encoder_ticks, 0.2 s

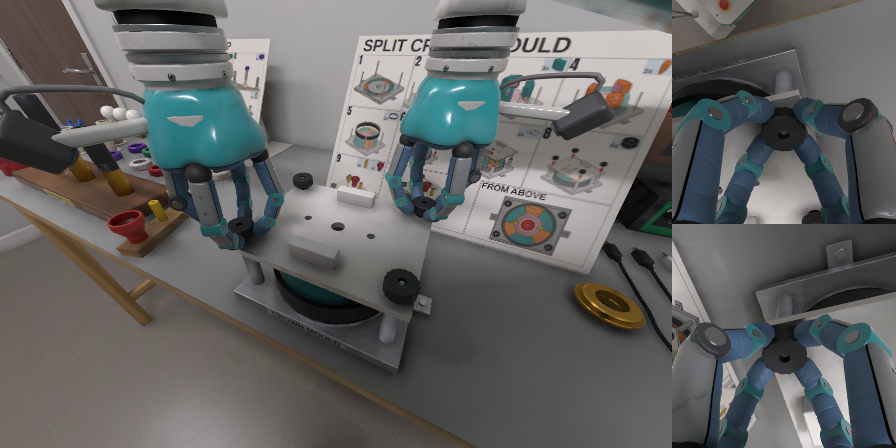R joints 63 34 -58 110 -107 102 166, 386 -105 105, 0 -1 -100, -10 100 -1, 23, tips 0 -18 124, 18 0 123, 0 19 124, -18 0 123. L joints 101 41 -103 119 -87 61 -170, 344 101 103, -1 0 -100, -9 100 0, 23, tips 0 18 123, 18 0 123, 0 -18 123, -18 0 123. Torso joints 494. Base. Head 0 38. Camera 163 0 250, 78 0 -62, 0 -100 0
2763,2435,1385,3304,828,3211,3942,23,0,-18,124,18,0,123,0,19,124,-18,0,123,3195,2511,879,3404,1055,2738,116,23,0,18,123,18,0,123,0,-18,123,-18,0,123,494,0,0,2048,2049,2483

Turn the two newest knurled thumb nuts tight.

2770,2440,1375,3305,834,3202,3853,27,0,-20,124,21,0,123,0,21,124,-21,0,123,3196,2512,879,3405,1058,2738,206,26,0,20,123,21,0,123,0,-21,123,-21,0,123,494,0,0,2048,2049,2483
